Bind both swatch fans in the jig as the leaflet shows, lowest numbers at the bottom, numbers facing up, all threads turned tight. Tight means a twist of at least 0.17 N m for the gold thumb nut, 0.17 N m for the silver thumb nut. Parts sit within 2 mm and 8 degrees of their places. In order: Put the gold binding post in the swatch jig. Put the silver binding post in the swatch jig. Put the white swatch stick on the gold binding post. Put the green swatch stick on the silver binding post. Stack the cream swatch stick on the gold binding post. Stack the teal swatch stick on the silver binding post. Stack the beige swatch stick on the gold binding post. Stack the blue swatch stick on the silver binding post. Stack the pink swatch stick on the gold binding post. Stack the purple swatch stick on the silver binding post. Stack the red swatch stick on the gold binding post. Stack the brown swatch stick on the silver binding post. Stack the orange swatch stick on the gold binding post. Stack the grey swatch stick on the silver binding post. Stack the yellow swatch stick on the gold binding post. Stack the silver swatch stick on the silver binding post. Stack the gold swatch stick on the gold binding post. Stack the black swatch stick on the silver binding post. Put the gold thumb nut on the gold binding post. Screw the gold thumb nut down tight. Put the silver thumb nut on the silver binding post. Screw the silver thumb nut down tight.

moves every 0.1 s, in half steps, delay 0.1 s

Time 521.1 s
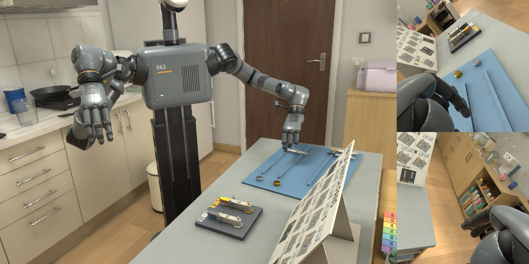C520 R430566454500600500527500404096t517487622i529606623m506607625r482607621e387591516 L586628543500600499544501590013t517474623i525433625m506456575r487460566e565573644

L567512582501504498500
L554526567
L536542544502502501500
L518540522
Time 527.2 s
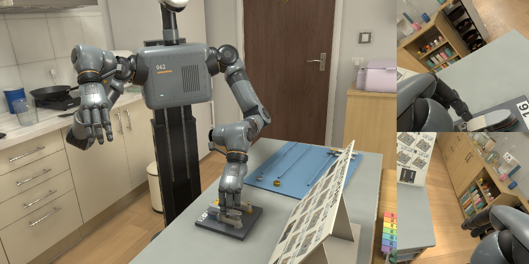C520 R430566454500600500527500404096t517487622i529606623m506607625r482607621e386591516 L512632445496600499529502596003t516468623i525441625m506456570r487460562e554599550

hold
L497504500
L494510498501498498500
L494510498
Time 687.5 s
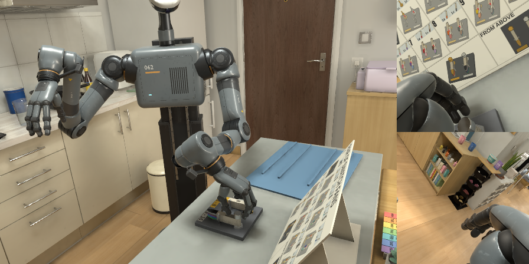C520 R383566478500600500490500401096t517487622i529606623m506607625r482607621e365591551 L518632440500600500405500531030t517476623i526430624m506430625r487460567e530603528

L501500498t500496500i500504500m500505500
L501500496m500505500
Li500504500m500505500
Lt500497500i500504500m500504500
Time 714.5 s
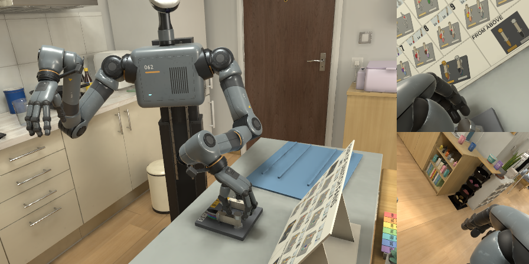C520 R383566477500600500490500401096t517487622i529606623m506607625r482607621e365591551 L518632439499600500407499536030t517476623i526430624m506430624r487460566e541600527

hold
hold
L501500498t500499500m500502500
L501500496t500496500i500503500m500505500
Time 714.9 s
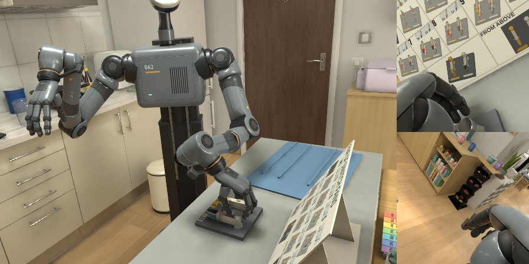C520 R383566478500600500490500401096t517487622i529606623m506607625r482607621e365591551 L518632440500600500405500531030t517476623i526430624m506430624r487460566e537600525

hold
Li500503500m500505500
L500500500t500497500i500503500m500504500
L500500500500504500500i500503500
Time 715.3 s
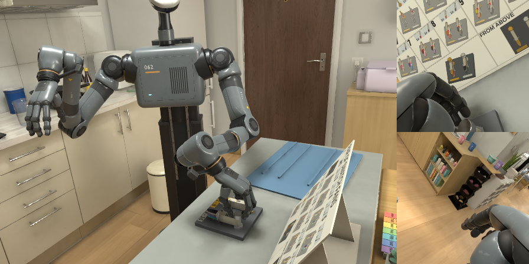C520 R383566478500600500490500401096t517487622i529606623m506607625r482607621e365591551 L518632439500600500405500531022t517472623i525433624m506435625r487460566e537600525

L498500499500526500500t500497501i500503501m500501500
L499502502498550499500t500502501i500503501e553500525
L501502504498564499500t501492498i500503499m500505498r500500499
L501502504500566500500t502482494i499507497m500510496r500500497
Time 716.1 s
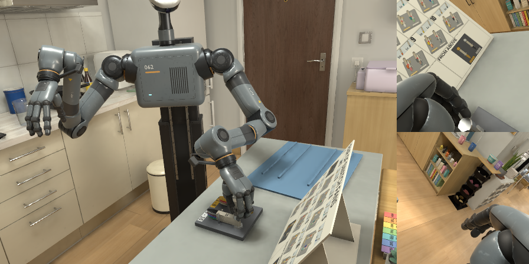C520 R383566478500600500490500401096t517487622i529606623m506607625r482607621e366591551 L518633440501600500452501588014t518468622i525435624m506438624r487460563e556598535

L501500503501564503500t502475490i499515495m500514494r500500497
L501500503502564501500t501477491i499514495m500513494r500500497
L499500502500564500500t501480493i499513496m500512495
L499500504499566502500t501482494i499511497m500510496r500499498
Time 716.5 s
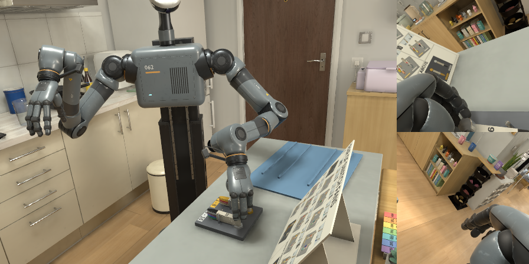C520 R383566478500600500490500401096t517487622i529606623m506607625r482607621e365591551 L518633440501600500498500600014t517468623i525436624m506439624r487460559e568591539

L499500504499566502500t501483494i499510497
L499500504500564500500t501485495m500509496r500499499
R497500501 L499500504502564501500t500486495i499509497r500499499
L499500504502564501500t500487496m500508497r500499499
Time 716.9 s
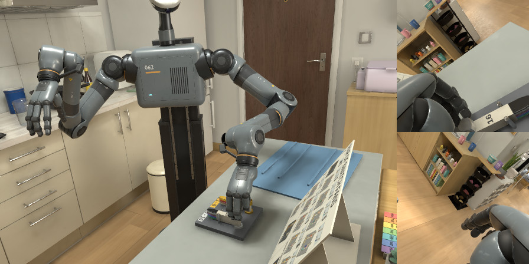C520 R383566477500600500490500401096t517487622i529606623m506607625r482607621e365591551 L519633440501600499545500589014t517468623i525436624m506438624r487459558e576582538

L499500504502566501500t500486496r500499499
L501500503502560501500t501483494i499509497m500509496r500499499
L499500502500538500500t502481494m500510496
R500500500 L499500502
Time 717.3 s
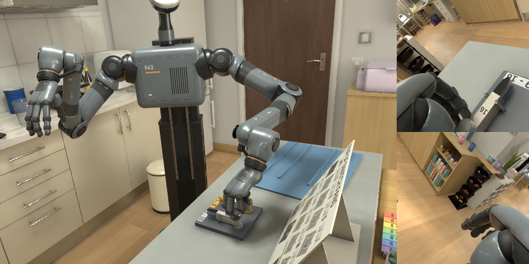C520 R383566478500600500490500401096t517487622i529606623m506607625r482607621e365591551 L519633440500600500579500561015t516469623i525436624m506439624r486457556e579573533

Lt502480493i499510497m500510496
L499500504502500501500
hold
Lt502481494
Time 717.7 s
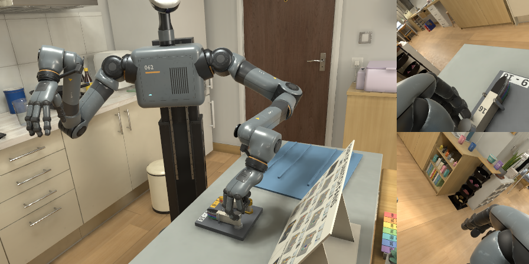C520 R383566477500600500490500401096t517487622i529606623m506607625r482607621e365591551 L519633440500600500581500558014t516469623i525436624m506439624r486457556e579573532

Lt502486496i499507498m500508497
L501500503t500495499i500502500m500503499
L501500503500494500500t500501500i500499500m500499500
L499500504501462498500t500501500i500499500e498524525
L499498504501426498500t500501500i500498500m500498500e491550541
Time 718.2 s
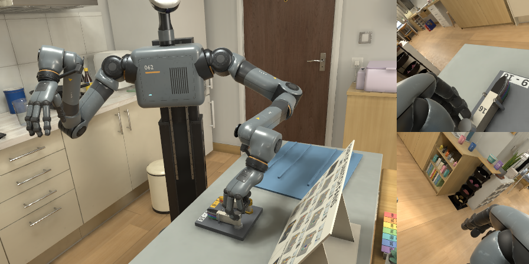C520 R383566477500600500490500401096t517487622i529606623m506607625r482607621e365591551 L519633440500600500580500560017t516470623i525436624m506438625r486457556e579573532

L497498503500406500500t500501500i500498500m500498500
L496498501499402502500t500504500i500495500m500494500r500501502
L497498497498402499500t501506500i500496500m500493500r500501505
L497500497498398499500r500502507
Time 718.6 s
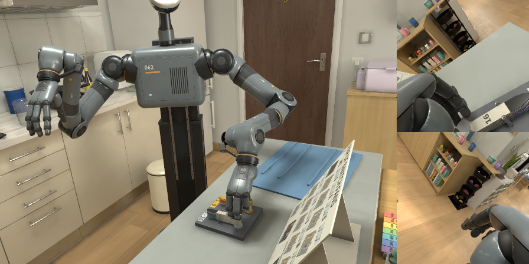C520 R383566478500600500490500401096t517487622i529606623m506607625r482607621e365591551 L518632441500600501531499595023t516473623i525433624m506434625r486457556e575584539

R500500500 L497498497498400499500t501502500m500498500r500502506
L497498495499398497500r500501505
L498498493499400497500m500501500r500500504
L497498495499400497500
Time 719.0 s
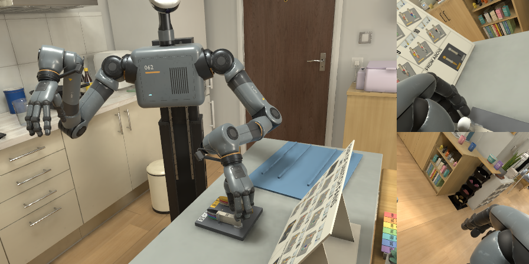C520 R383566478500600500490500401096t517487622i529606623m506607625r482607621e365591551 L518632441499600501459499591031t517477623i526430624m506429625r487460564e559597537

L499498496501400498500e405512449
L501498496501404498500
L501498498499436497500
L500498500499474497500
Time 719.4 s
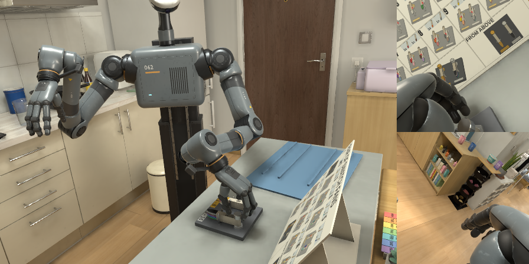C520 R383566478500600500490500401096t517487622i529606623m506607625r482607621e365591551 L518632440499600500413499549030t517477623i526430624m506430625r487460567e540601527

hold
hold
hold
hold
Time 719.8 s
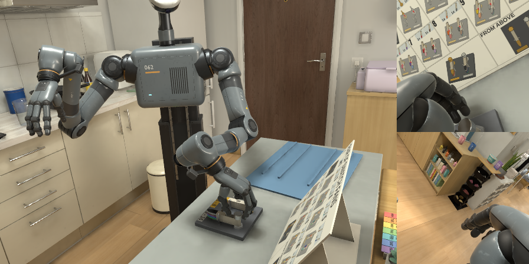C520 R383566478500600500490500401096t517487622i529606623m506607625r482607621e365591551 L518632439500600500405500531030t517477623i526430624m506430625r487459567e536600526

hold
hold
L500500500
hold
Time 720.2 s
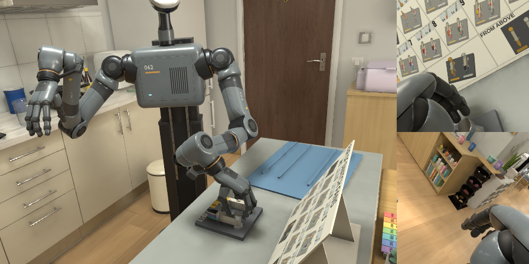C520 R383566478500600500490500401096t517487622i529606623m506607625r482607621e365591551 L518632439500600500405500531030t517477623i526430624m506430625r487459567e536600525

hold
L501500498t500499500i500501500m500503500
Lt500496500i500504500m500505500
L501500498m500505500
Lt500496500i500504500m500506500
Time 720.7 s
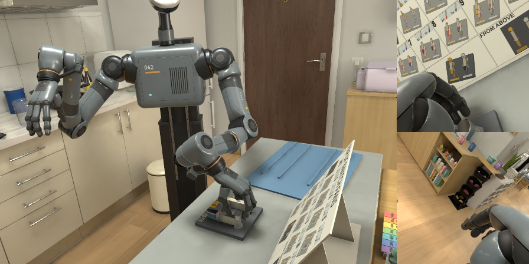C520 R383566478500600500490500401096t517487622i529606623m506607625r482607621e365591551 L518632439500600500405500531025t517475623i525432624m506433625r487459567e536600525

Lt500497500i500504500
L500500500500504500500t500497500i500504500m500501499
L499500502500528500500t500497500m500500499
L497502501500552500500t500496499m500504499
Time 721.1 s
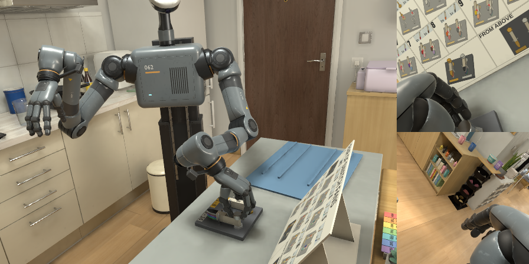C520 R383566478500600500490500401096t517487622i529606623m506607625r482607621e365591551 L518632439500600500405500532019t517472623i525436624m506436625r487459567e536600525

L499502504500564500500t501486496i500506498m500510497r500500497e564496531
L501500504500566500500t502478492i499511496m500514495
L501500503500566500500t502475490i499513495m500515493r500500497
L497500501500564500500t502474490i499514495m500516493r500500497
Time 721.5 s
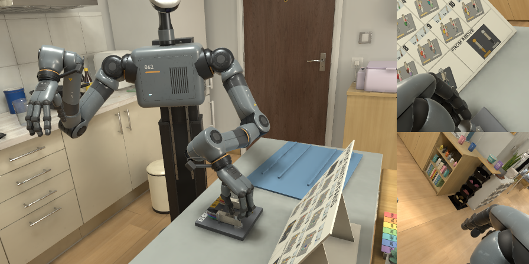C520 R383566478500600500490500401096t517487622i529606623m506607625r482607621e365591551 L518632439501600500428501569015t518469623i525438624m506437625r487459564e549600532

L497500501500564500500r500500497
L499502502499566502500t501476491i499513496m500515494r500500497
L499502502501566503500t501478492i499511496m500513495r500500497e559470521
L499500502502564501500t501481493i499510497m500512495
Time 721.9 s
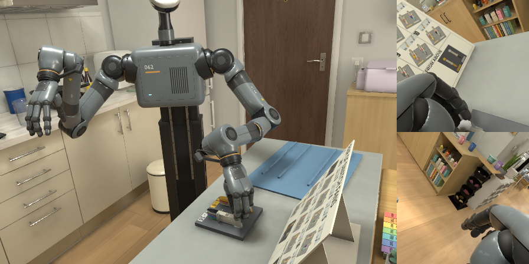C520 R383566478500600500490500401096t517487622i529606623m506607625r482607621e366591551 L518633440501600500468501595014t518469623i525438624m506438624r487459561e561596538

R498500499 L501502503500564500500t501483495i499508498m500511496r500499497
L501502503499564502500t501486496i499507498m500510497
L501500503499564502500t501487496m500509497
L501500503500566500500t501489497i500506498m500508497r500499499
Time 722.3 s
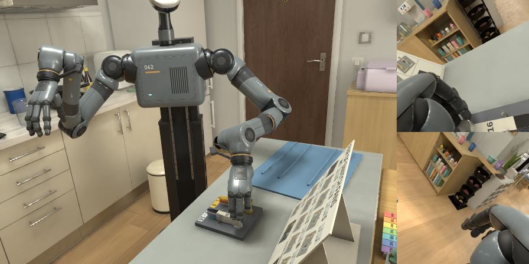C520 R383566478500600500490500401096t517487622i529606623m506607625r482607621e365591551 L518632440500600500522500598015t517469623i525438624m506437625r487458557e571588540

L501502503500566500500t500490497i500505498
L501502503502564501500r500499499
R500500500 L501500503502564501500
L504500501502560501500t501486496i500506498m500509496
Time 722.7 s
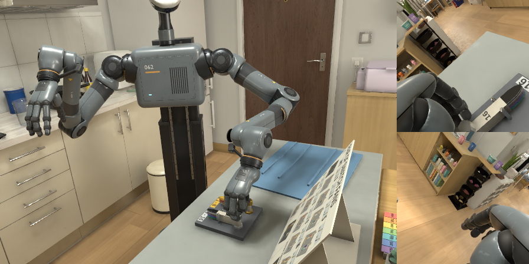C520 R383566478500600500490500401096t517487622i529606623m506607625r482607621e365591551 L518633440501600500565500576015t517470623i525438624m506437625r486457556e578578536

L502500501502538501500t501483495i499508498m500511496
L499500502500514500500t501482494m500511495
Lt501481494
Lt501482494
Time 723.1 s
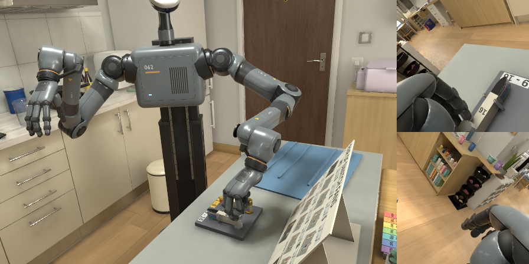C520 R383566477500600500490500401096t517487622i529606623m506607625r482607621e365591551 L519633440500600500581500559015t517470623i525438624m506438625r486457556e578574532

Lt501487496i500506498m500508497
L502502501t500496499i500502499m500503499
L502500501502494501500t500501500i500499500m500499500
L503500503502462501500t500501500i500499500m500499500
L501500503500426500500t500502500i500498500m500498500
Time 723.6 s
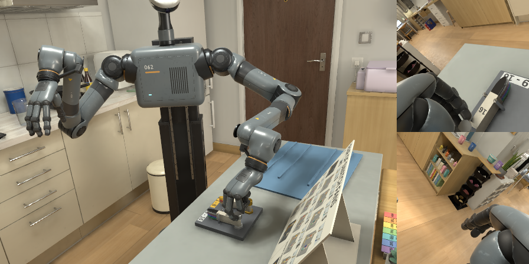C520 R383566477500600500490500401096t517487622i529606623m506607625r482607621e365591551 L519632440500600500580500560017t517471623i525437624m506437625r486457556e578574532

L497498503498408499500t500502500i500498500m500498500
L496496501498406499500t500505500i501494500m500494499r500501502
L494498498498406499500m500493499r500501505
L495500496498404499500m500496499r500503506
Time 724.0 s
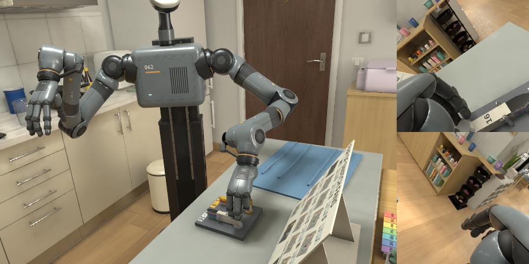C520 R383566478500600500490500401096t517487622i529606623m506607625r482607621e365591551 L519632441500600501540499592021t517473623i525435624m506434625r486457556e576582539

L495500496498404499500m500499500r500502506
L495498496498406499500r500501505
R499500502 L495498496498406499500r500500504
L497498495499404497500
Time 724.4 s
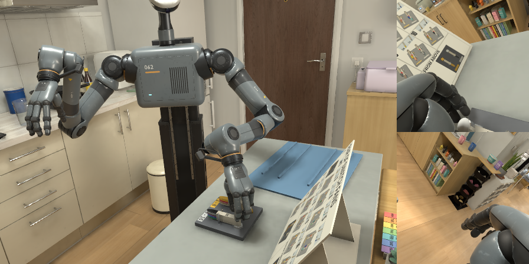C520 R383566478500600500490500401096t517487622i529606623m506607625r482607621e365591551 L518632440499600500463499593030t517476623i526430624m506429624r487460564e562595537

L497498495501406498500
L499498496501412498500
L499498497501446498500e450498467
L498498499501480498500
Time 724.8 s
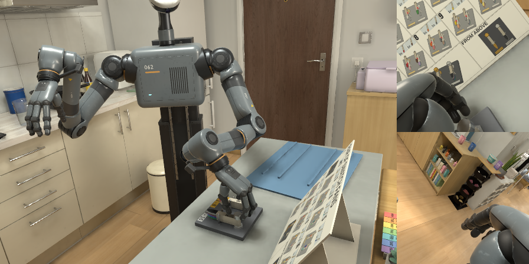C520 R383566478500600500490500401096t517487622i529606623m506607625r482607621e365591551 L518632439499600500417499555030t517477623i526430624m506429624r487460566e542600528

R502498501 L504498501
hold
hold
hold
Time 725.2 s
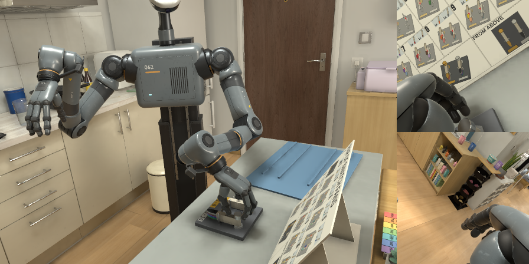C520 R383566478500600500490500401096t517487622i529606623m506607625r482607621e365591551 L518632439500600500409500541030t517477623i526430624m506429624r487460566e541599526

Lt500496500i500504500m500505500
L502502501
Li500504500m500505500
Lt500497500i500504500m500505500
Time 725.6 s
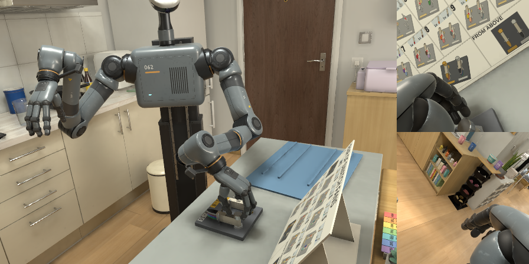C520 R383566478500600500490500401096t517487622i529606623m506607625r482607621e365591551 L518632439500600500409500541024t517474623i525433624m506433624r487460566e541599526

Li500504500m500505500
Lt500497500i500504500m500501500
L498502499t500497500i500499500m500499500
Lt499499501
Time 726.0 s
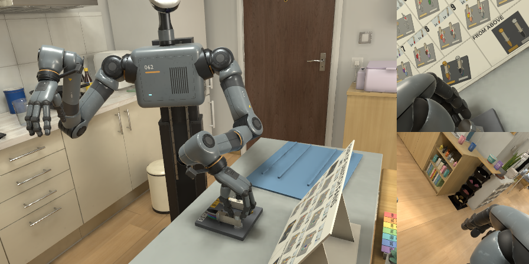C520 R383566477500600500490500401096t517487622i529606623m506607625r482607621e365591551 L518633439500600500409500541018t517471623i525436625m506436625r487460566e541599526

Lt501489497i499507498m500508497r500500499
Lt503476490i499516495m500516493r500500497
Lt504466484i498521493m500520491
Lr500500497
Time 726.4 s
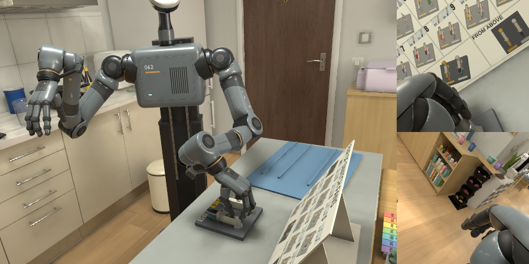C520 R383566478500600500490500401096t517487622i529606623m506607625r482607621e365591551 L518633439500600500409500541015t517468623i525437624m506437624r487460565e541599526

Lr500500497
Lm500519491
L500502500500502500500r500500497
L500502500500516500500
